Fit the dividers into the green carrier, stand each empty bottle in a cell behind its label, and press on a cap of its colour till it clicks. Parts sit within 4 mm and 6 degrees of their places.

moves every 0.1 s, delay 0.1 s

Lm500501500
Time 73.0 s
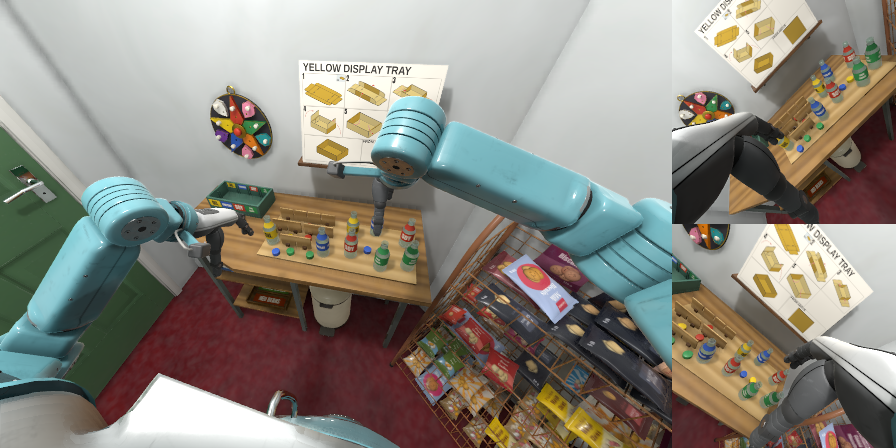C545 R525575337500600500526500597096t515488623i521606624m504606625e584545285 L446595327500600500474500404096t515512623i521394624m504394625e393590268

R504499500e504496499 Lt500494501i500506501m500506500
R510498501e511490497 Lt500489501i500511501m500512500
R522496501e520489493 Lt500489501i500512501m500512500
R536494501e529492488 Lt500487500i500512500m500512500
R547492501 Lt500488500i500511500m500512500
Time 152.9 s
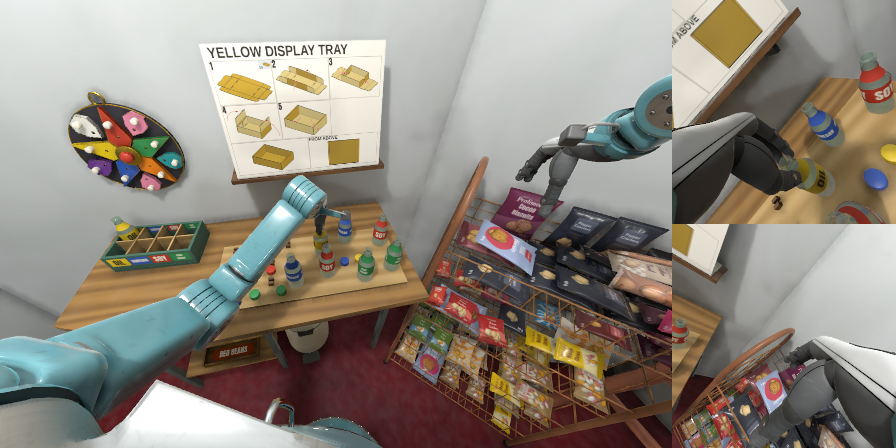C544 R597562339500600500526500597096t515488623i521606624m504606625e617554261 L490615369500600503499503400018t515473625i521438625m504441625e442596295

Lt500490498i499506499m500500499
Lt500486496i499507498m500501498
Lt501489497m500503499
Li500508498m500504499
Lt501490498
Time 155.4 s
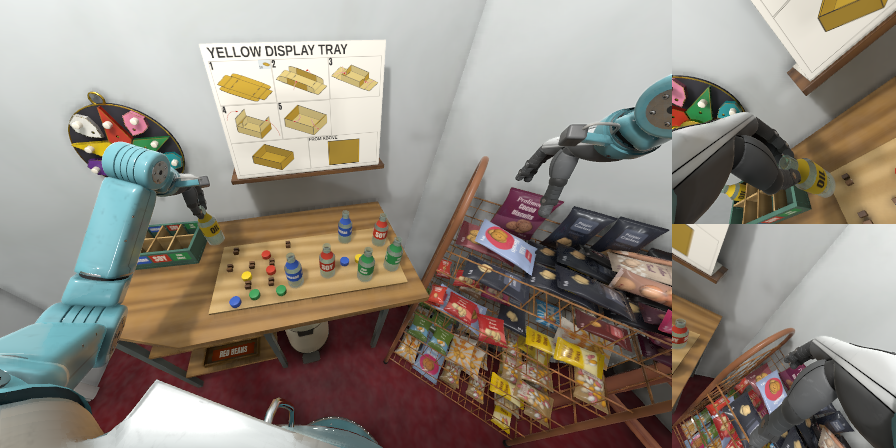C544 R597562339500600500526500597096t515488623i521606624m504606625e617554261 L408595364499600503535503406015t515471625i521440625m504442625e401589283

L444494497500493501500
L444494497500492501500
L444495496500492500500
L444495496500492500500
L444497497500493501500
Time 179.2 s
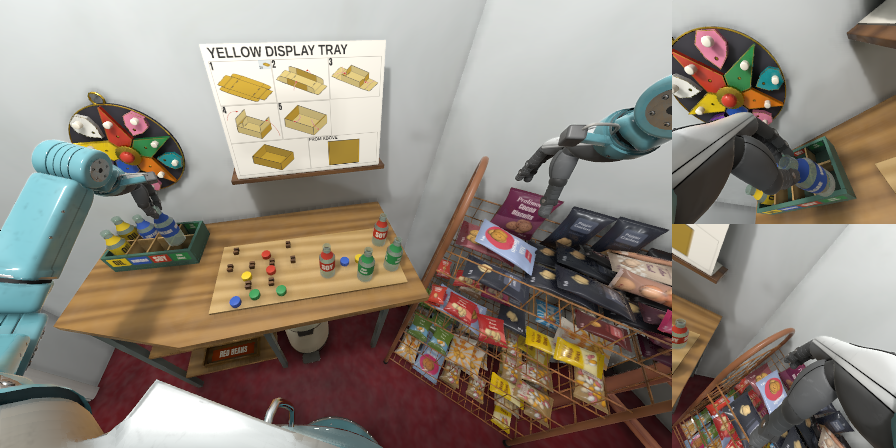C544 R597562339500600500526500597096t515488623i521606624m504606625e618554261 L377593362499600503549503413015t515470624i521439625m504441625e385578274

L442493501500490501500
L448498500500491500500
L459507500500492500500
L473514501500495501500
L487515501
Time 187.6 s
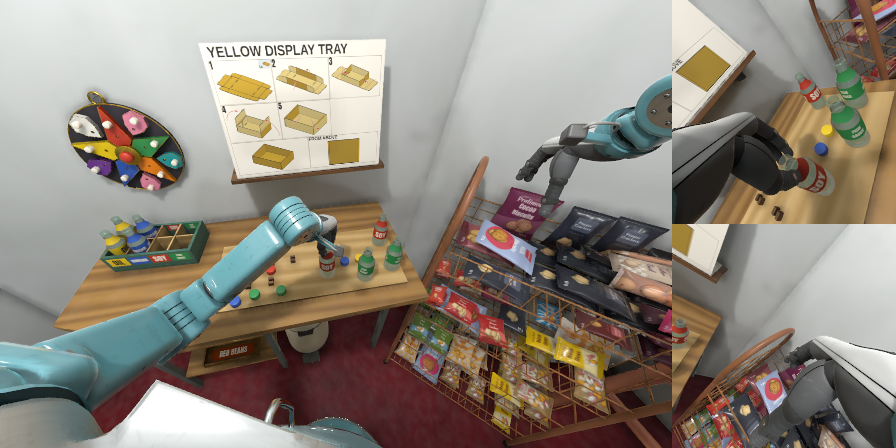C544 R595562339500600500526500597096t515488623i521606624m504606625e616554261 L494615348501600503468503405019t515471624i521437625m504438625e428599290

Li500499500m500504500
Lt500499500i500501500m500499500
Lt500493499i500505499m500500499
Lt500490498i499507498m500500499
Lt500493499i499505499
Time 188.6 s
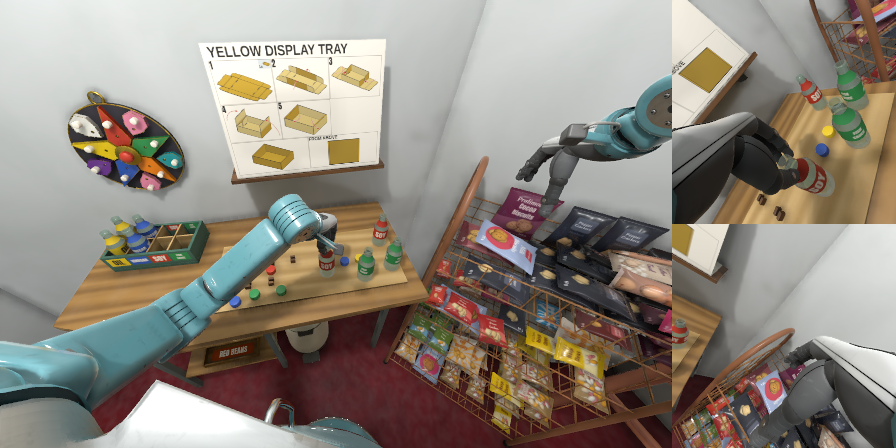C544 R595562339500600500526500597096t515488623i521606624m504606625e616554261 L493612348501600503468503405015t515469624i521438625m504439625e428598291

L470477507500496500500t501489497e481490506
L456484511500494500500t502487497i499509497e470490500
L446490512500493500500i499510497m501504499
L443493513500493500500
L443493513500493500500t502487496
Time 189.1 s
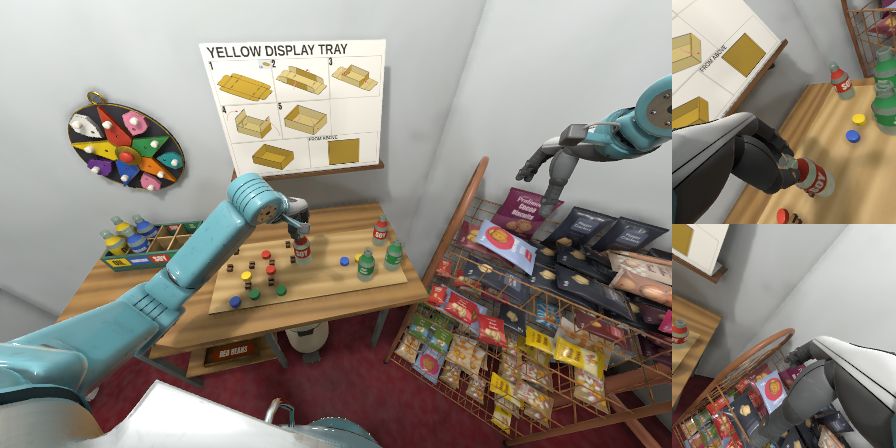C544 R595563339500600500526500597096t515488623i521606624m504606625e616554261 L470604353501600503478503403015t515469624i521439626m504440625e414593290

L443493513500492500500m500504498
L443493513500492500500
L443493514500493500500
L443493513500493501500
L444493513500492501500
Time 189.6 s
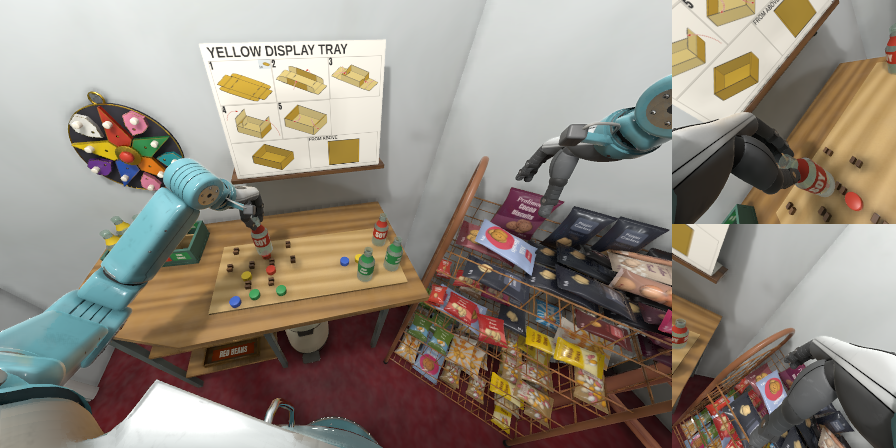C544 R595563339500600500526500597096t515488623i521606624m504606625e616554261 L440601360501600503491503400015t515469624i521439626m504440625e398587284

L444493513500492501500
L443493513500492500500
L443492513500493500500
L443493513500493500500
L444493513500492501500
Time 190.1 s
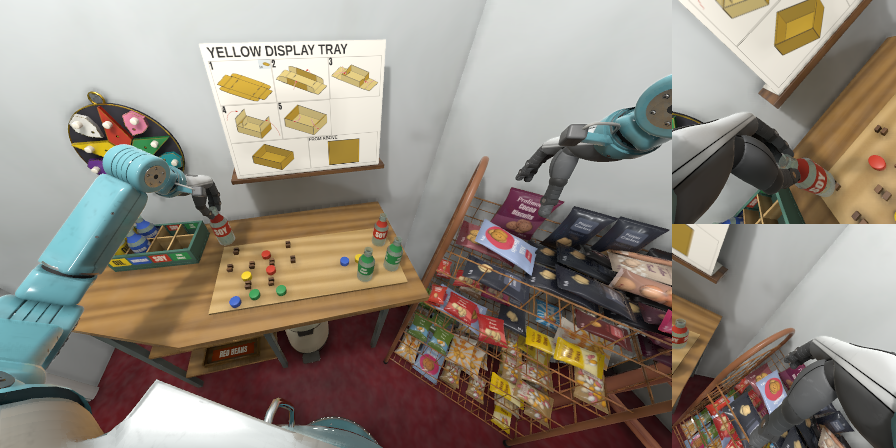C544 R595563339500600500526500597096t515488623i521606624m504606625e616554261 L413597366500600503503503400015t515469624i521439626m504440625e390582280

L444493513501492501500
L443492513501492501500
L443493513500492500500
L444493514500493500500
L444493514500493501500
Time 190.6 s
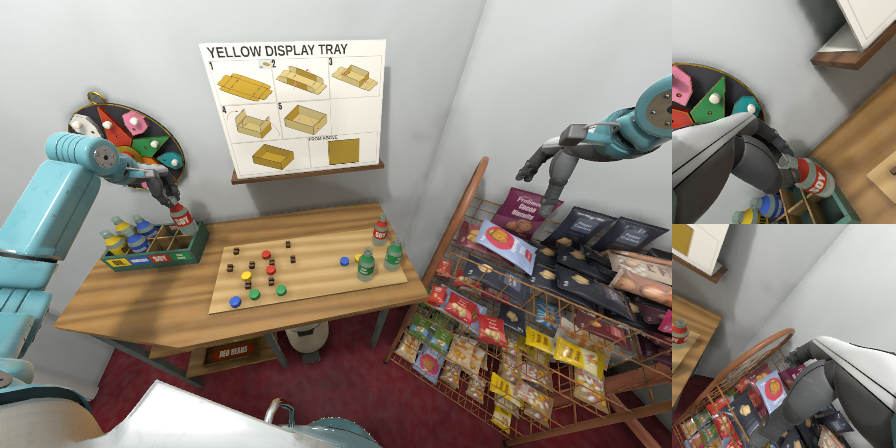C544 R595563339500600500526500597096t515488623i521606624m504606625e616554261 L381593374500600503518503402015t515469624i521439626m504440625e384572281

L450498512500493501500
L460507509501494501500
L474513506
L487514503500498501500
L496510501
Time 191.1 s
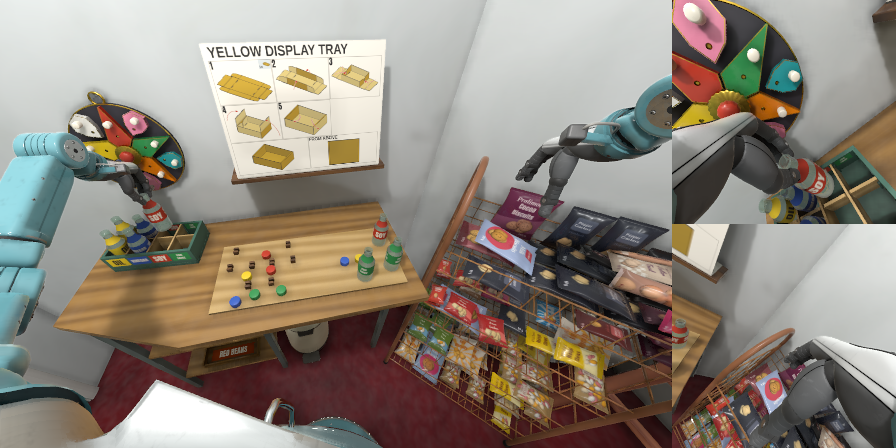C544 R595563339500600500526500597096t515488623i521606624m504606625e616554261 L363596377499600503526503403015t515469624i521439626m504440625e384568285

L500505500
hold
L501500500
hold
hold
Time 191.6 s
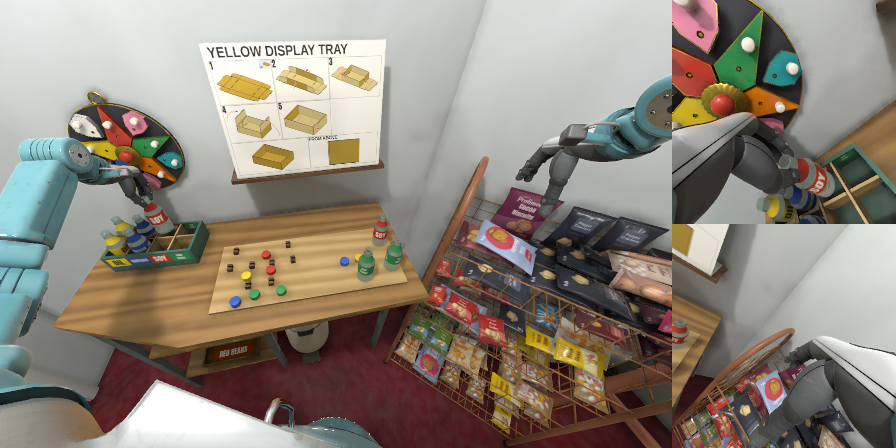C544 R595563339500600500526500597096t515488623i521606624m504606625e616554261 L362598378499600503527503404015t515469624i521439626m504440625e385569285

hold
L501502501501500500500
L501506501
L501512501
L500518500
L500523500
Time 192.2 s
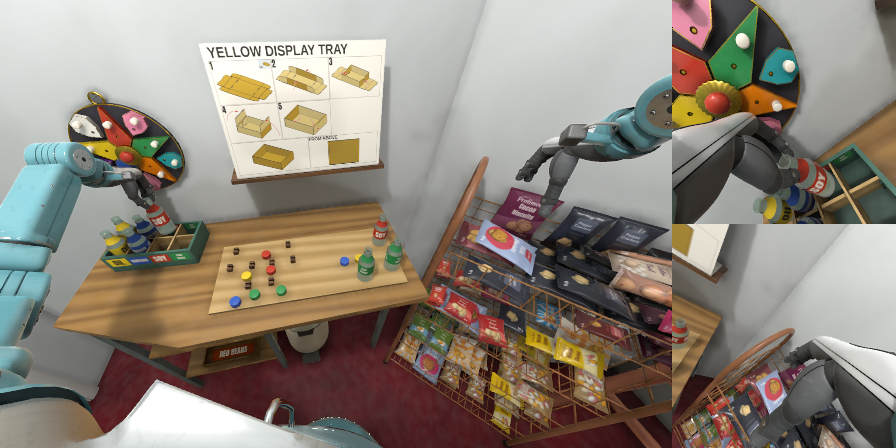C544 R595563339500600500526500597096t515488623i521606624m504606625e616554261 L363601378499600504527504404015t515469624i521439626m504440625e385570285

L499525500
L500523500
L500519499
L500513500
L500509500
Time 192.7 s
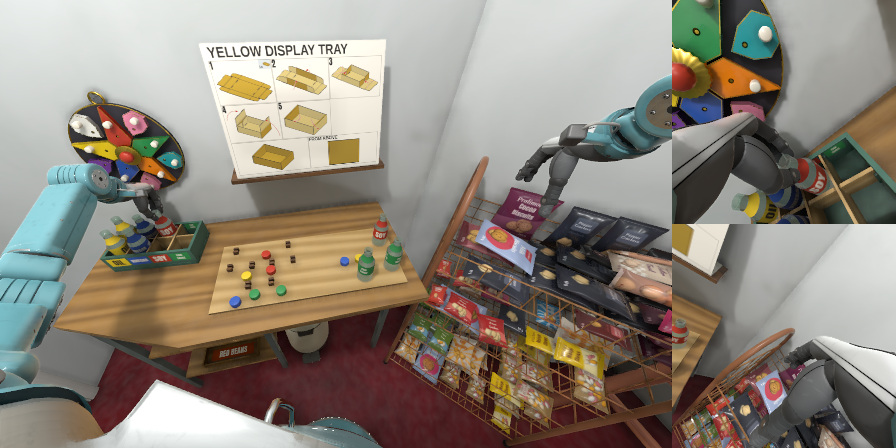C544 R595563339500600500526500597096t515488623i521606624m504606625e616554261 L363612378499600504527504404015t515469624i521439626m504440625e387574284

hold
Lt501490497i500508497m500502499
Lt500497499i500503499m500501500
L500500500t500501500i500499500m500499500
Lt500501500i500498500
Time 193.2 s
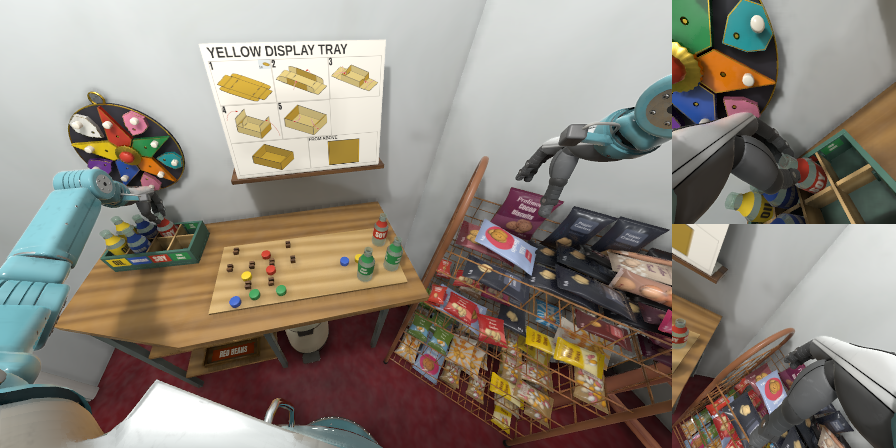C544 R595563339500600500526500597096t515488623i521606624m504606625e616554261 L363615378499600504527504404015t515470624i522439625m504440625e387575284

Lt500502500i500498500m500498500
Lt500502500i500498500m500497500
Lt500506500i500493500m500493500
Lt500507500i500491500m500490500
Lt500505500
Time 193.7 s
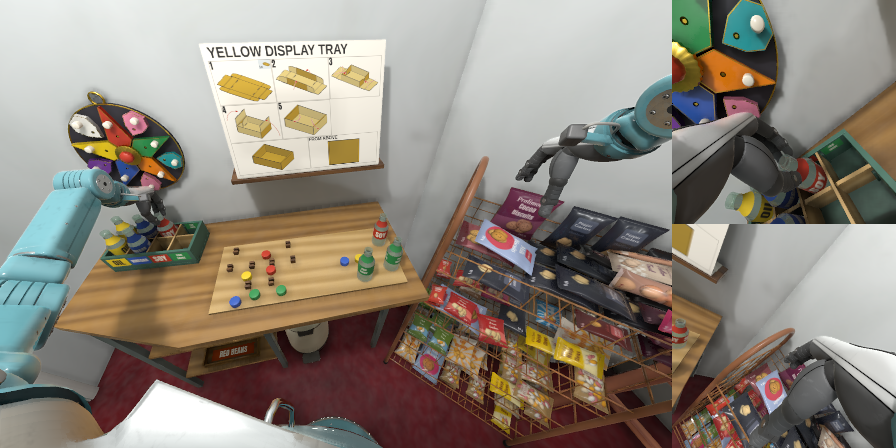C544 R595563339500600500526500597096t515488623i521606624m504606625e616554261 L363615378499600504527504404029t515476624i522431626m504433625e387575284

Li500497500
hold
hold
L500494500
L501487500
L503477499
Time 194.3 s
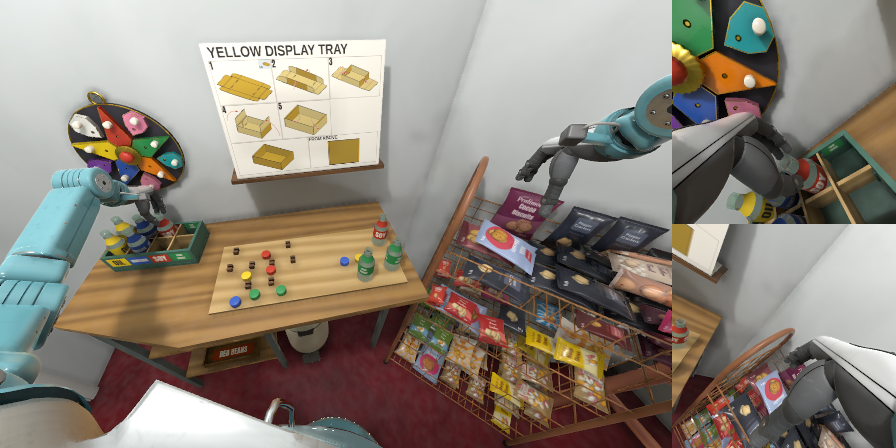C544 R595563339500600500526500597096t515488623i521606624m504606625e616554261 L363613378499600504527504404035t515478624i522428626m504428625e387575284

L508471497500501500500
L522474492500504500500
L538483487500506500500
L549492484500508499500
L554496482500508499500
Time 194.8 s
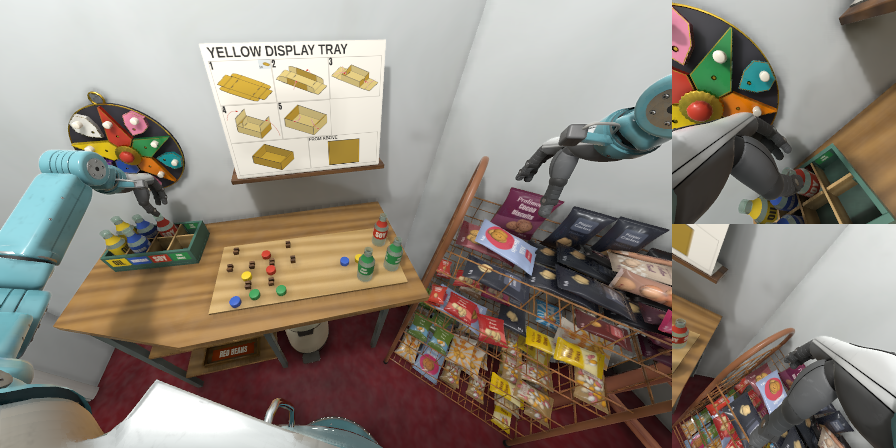C544 R595563339500600500526500597096t515488623i521606624m504606625e616554261 L374602374498600504521505402035t515478624i522428626m504428625e384574280

L556498482499508500500
L557497484499509500500
L558498488500509499500
L558499491500509499500
L558499494499509499500
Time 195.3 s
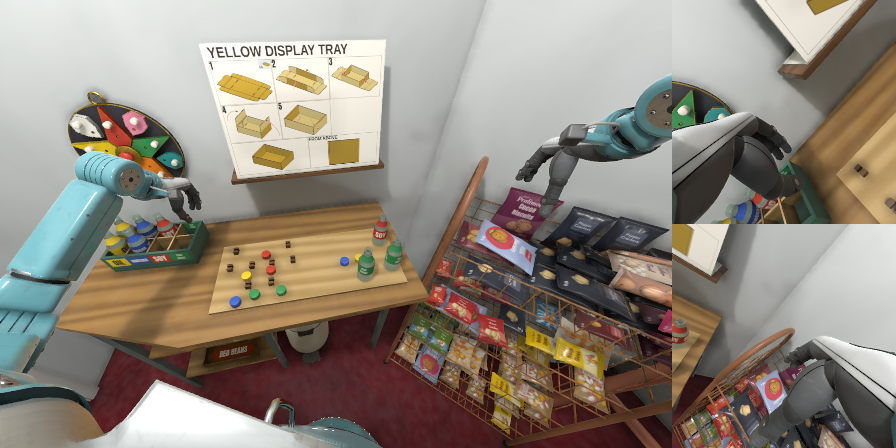C544 R595563339500600500526500597096t515488623i521606624m504606625e616554261 L403600366499600505506505400035t515478624i522428626m504428625e386580275

L559499497499509499500
L559499499500508500500
L559499501500508500500
L558499502500509499500
L558499503500509499500
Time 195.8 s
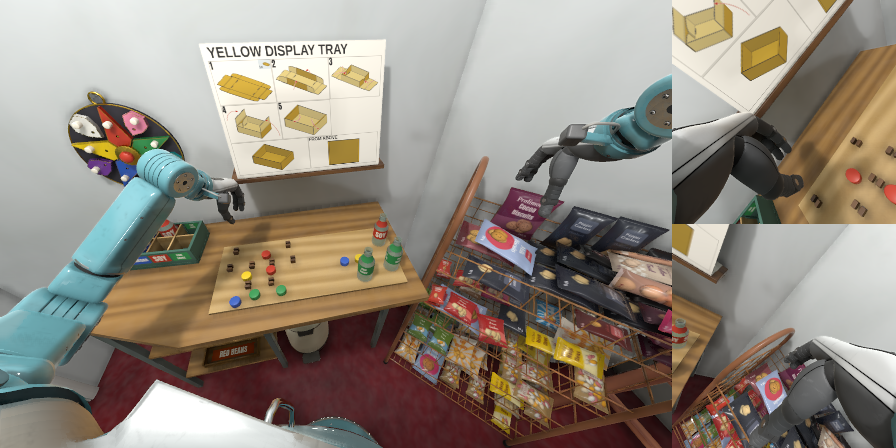C544 R595563339500600500526500597096t515488623i521606624m504606625e616554261 L434600365500600504490504401035t515478624i522428626m504428625e394584283

L558500504500509500500
L558500506500508500500
L558500507500508500500
L558500507500509499500
L558500507500509499500
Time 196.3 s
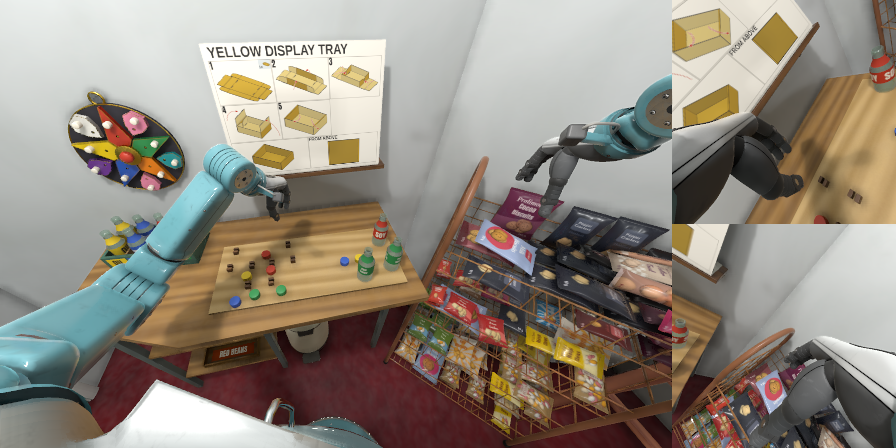C544 R595563339500600500526500597096t515488623i521606624m504606625e616554261 L467600368500600503474503404035t515478624i522428626m504428625e416587298

L558500508500508500500
L558500508500508500500
L558500508500509500500
L557500508500509499500
L557499509501509499500
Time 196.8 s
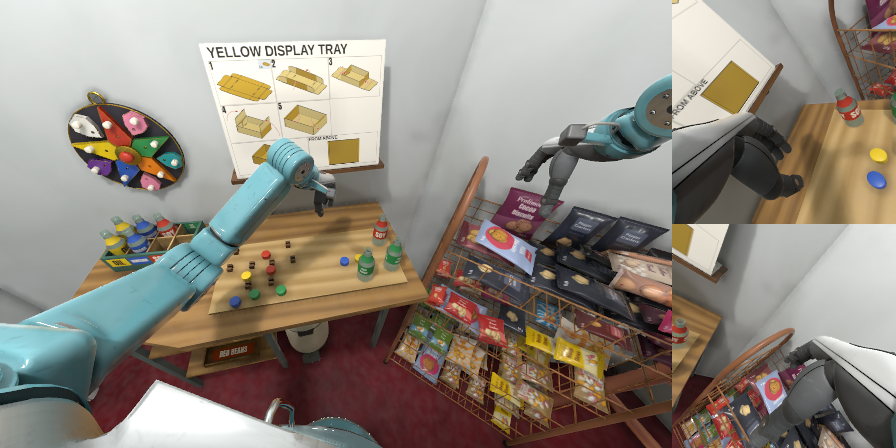C544 R595563339500600500526500597096t515488623i521606624m504606625e616554261 L498600373501600503459503409035t515478624i522428626m504428625e437583307

L557500509501508499500
L558500508500508500500
L558501508500508500500
L555503508501508500500
L544512506501507499500
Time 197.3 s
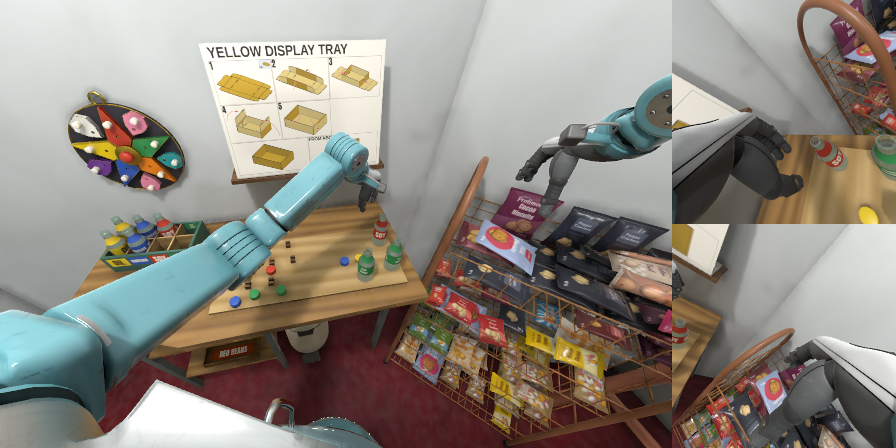C544 R595563339500600500526500597096t515488623i521606624m504606625e616554261 L528600377501600503446503416035t515478624i522428626m504428625e461573311

L532520504500505499500e523487498
L517521503e511493499
L505515502e502499500
L500508501e497502500
L499503501
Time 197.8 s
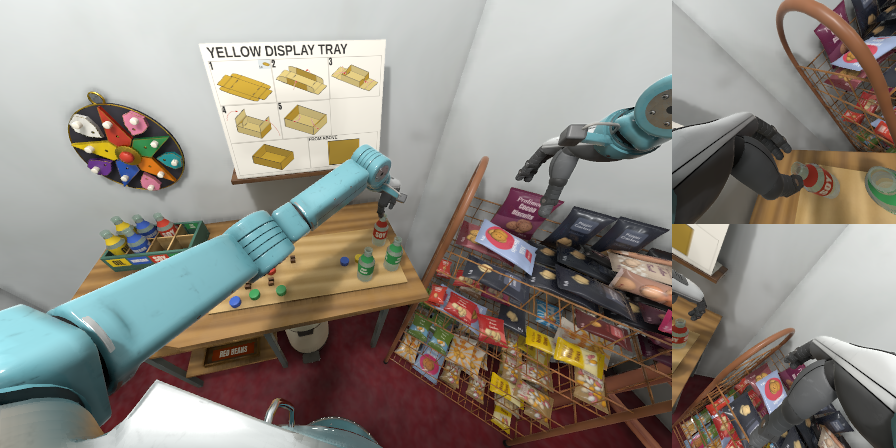C544 R595563339500600500526500597096t515488623i521606624m504606625e616554261 L537608378501600503442503419035t515478624i522428626m504428625e468570310

hold
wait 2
L500504500
L500509500
L500514499e496501501
L500515499t500497500i500503500m500502500
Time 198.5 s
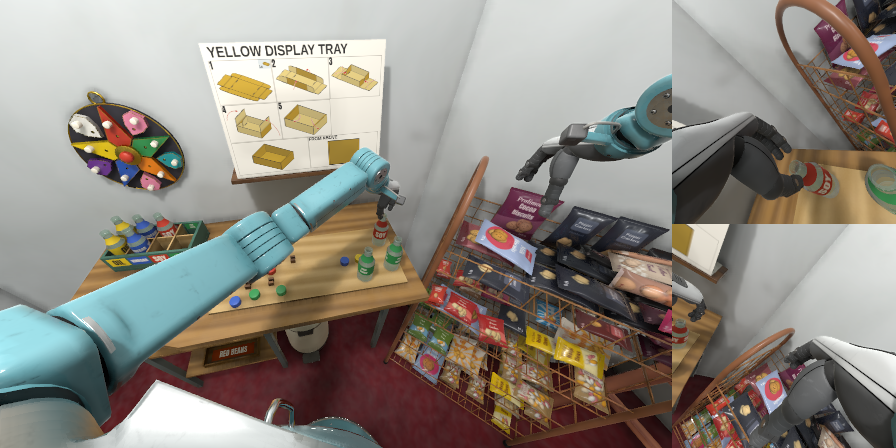C544 R595562339500600500526500597096t515488623i521606624m504606625e616554261 L537609379502600503442503418035t515478624i522428626m504428625e467570310

L499512501t500495500i500506500m500504500
L500509500t500495500m500504500
L500505500t500496500i500506500m500504500
Lt500496500i500506500m500504500
Li500506500m500504500
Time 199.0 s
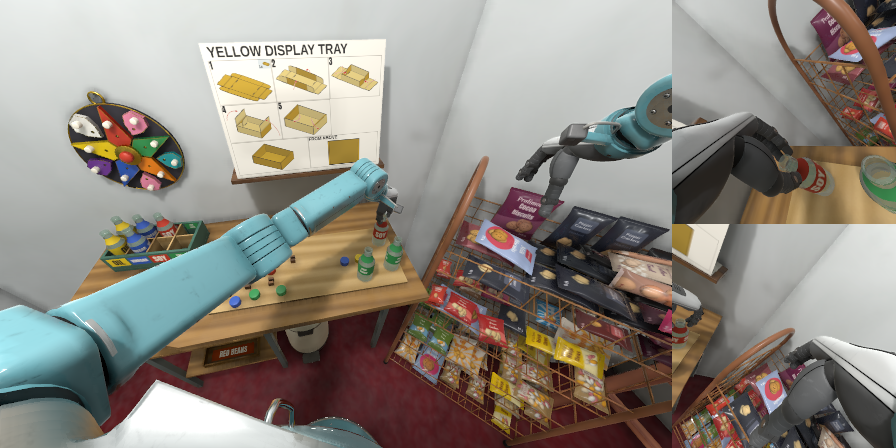C544 R595562339500600500526500597096t515488623i521606624m504606625e616554261 L536615378502600503442503418024t515473624i522435626m504433625e467571310

Lt500496500i500506499m500504500
Lt500501500i499501499m500504500
Lm500504500
Lm500504500
Lm500504500
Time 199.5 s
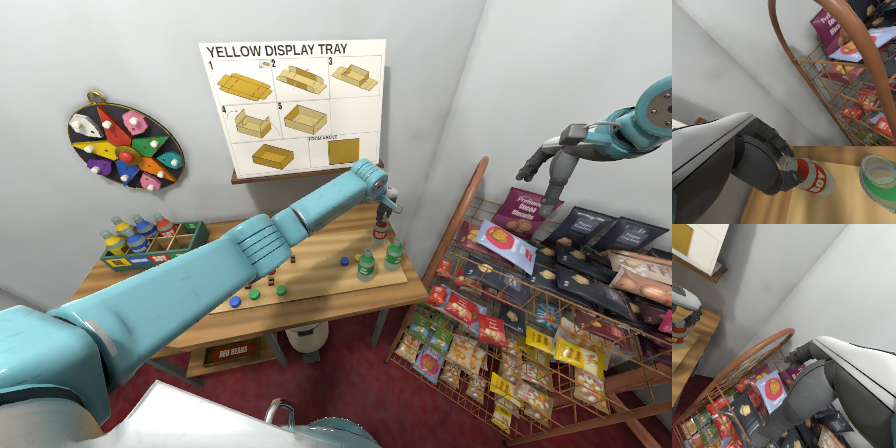C544 R595562339500600500526500597096t515488623i521606624m504606625e616554261 L536615378502600503442503418019t515472624i521438625m504438625e467571310

Li500499500m500505500
Lt500498500m500499500
Lt501492498i500503499m500500499
Lt501488497i500506498m500501498
Lm500504498
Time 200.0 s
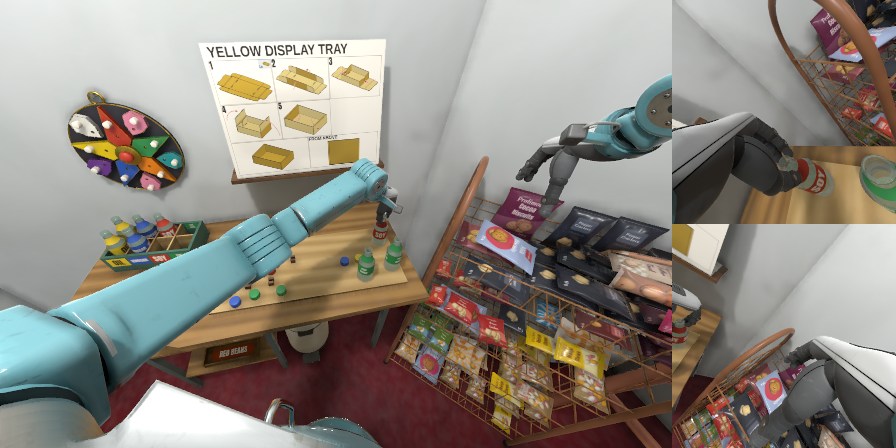C544 R595562339500600500526500597096t515488623i521606624m504606625e616554261 L536615379502600503442503418018t515472624i521438625m504440625e467571310

L500497500t500492498
L500491500
L499480500
L498467500
L492455499500499500500t500491498i500506499m501504499
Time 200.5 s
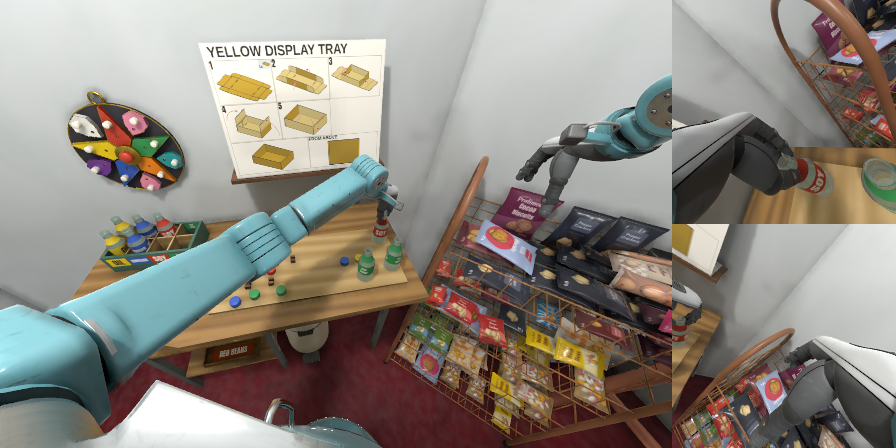C544 R595562339500600500526500597096t515488623i521606624m504606625e616554261 L536611378502600503442503418016t515470624i521439625m504440625e466570311

L485448497500497500500t500490498
L476449495500495500500t500488497i499507498m501505498
L468453494500493500500i499508498
L459461493500491500500t500487496i499509497m500507497
L452469492499490500500e465499506
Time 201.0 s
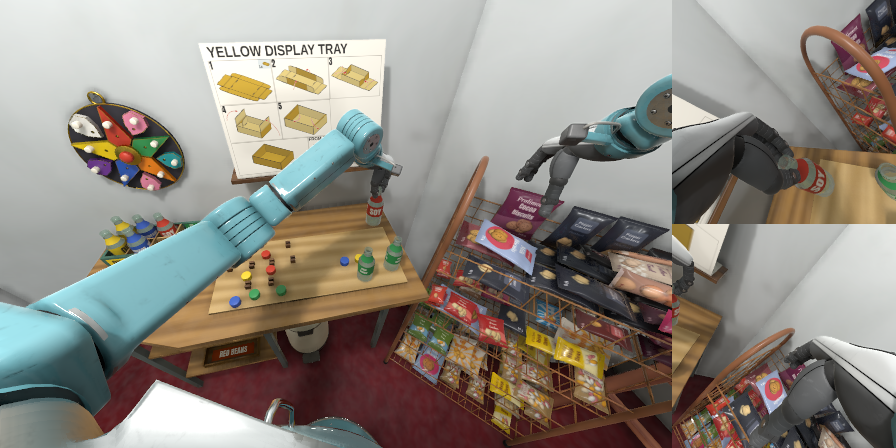C544 R595562339500600500526500597096t515488623i521606624m504606625e616554261 L527587377502600503448504415015t515470624i521439625m504440625e458566315

L447478491499489501500e462502503
L445485490499488501500e461505500
L443491490499487500500
L442496490499487500500
L442500491500488501500
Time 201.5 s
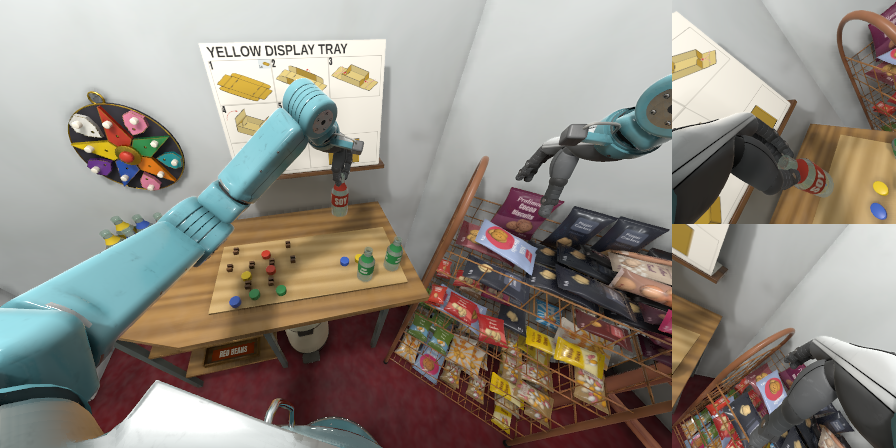C544 R595563339500600500526500597096t515488623i521606624m504606625e616554261 L500576372502600504466504406015t515470624i521440625m504441625e438568316

L442502490500488501500
L442504490499488500500
L442504490499487500500
L442504491499487501500
L442504491499488501500
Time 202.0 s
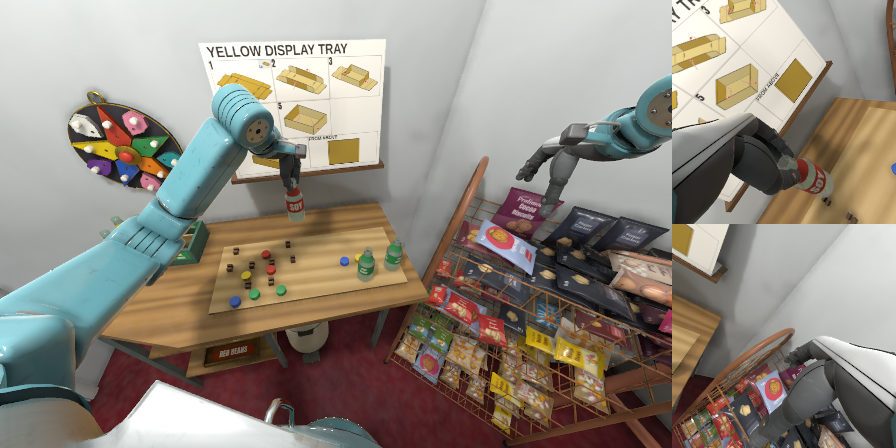C544 R595562339500600500526500597096t515488623i521606624m504606625e616554261 L467577366501600504490504401015t515470624i521440625m504441625e413573307

L443504491500488500500
L442504491500488500500
L442504492499487500500e462494473
L443504493499487501500
L443503493500488501500
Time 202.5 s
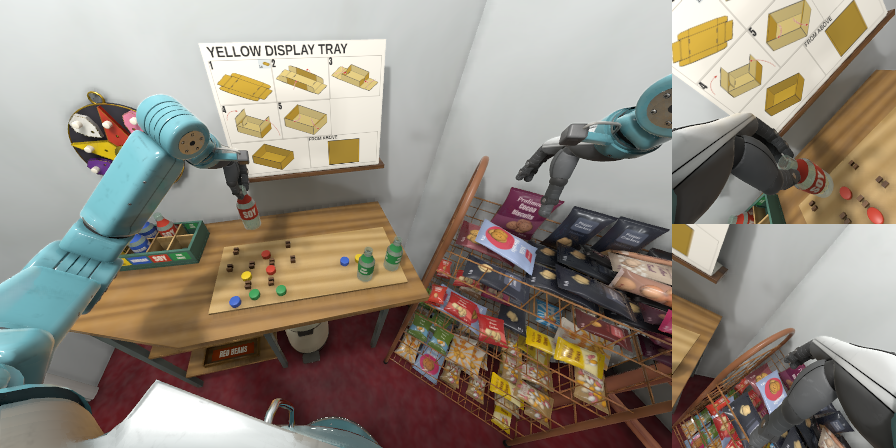C544 R595562339500600500526500597096t515488623i521606624m504606625e616554261 L439579362500600504510503401015t515470624i521440625m504441625e397573296

L442503494500488501500
L442503495500488500500
L442504496500488500500
L442504498500488500500
L442503500500487501500
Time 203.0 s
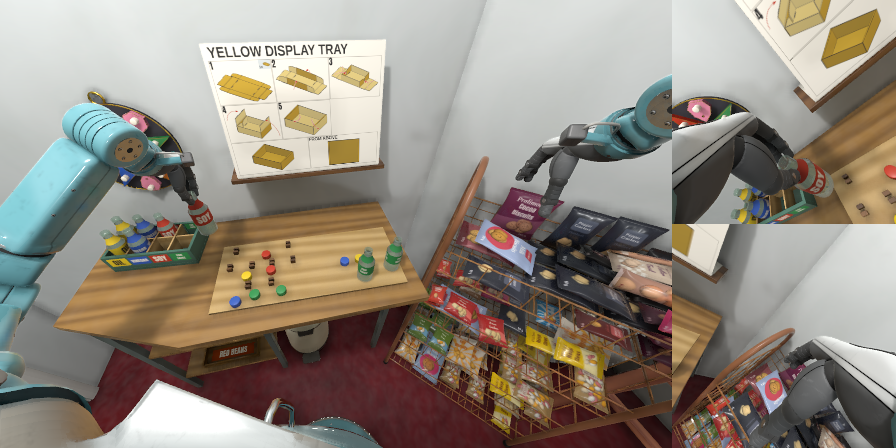C544 R595563339500600500526500597096t515488623i521606624m504606625e616554261 L406581359500600503533503406015t515470624i521440625m504441625e380568278

L442503503500487501500
L443504506500487501500
L444508508500488500500
L446515509500489501500
L455524508500490501500
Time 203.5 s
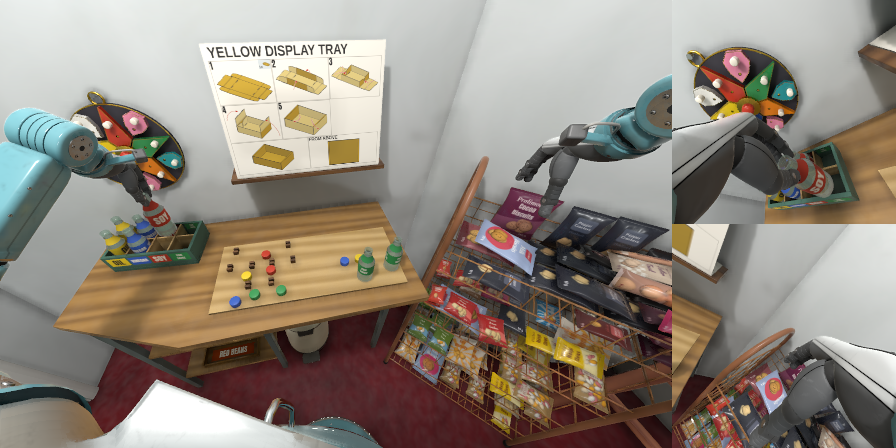C544 R595563339500600500526500597096t515488623i521606624m504606625e616554261 L376584361499600503554503416015t515470624i521440625m504441625e377567274

L469532506500493501500
L484532503500496500500
L494524501
L499513501
hold
